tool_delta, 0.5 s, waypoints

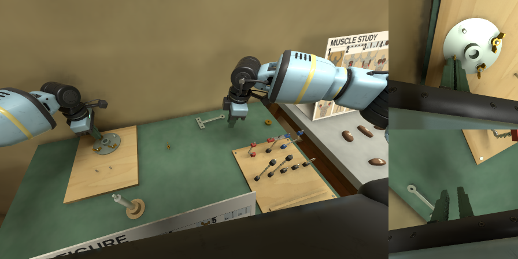R 144 429 371, 0 100 0, -4 -1 -100, 17. L -404 489 352, 0 100 -1, 34 -1 -94, 2. Base. Head -10 52. Camera 530, 0 79 62, 100 0 0

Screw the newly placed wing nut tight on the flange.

R500500500501500501500 L500500500500500498498 B500500500
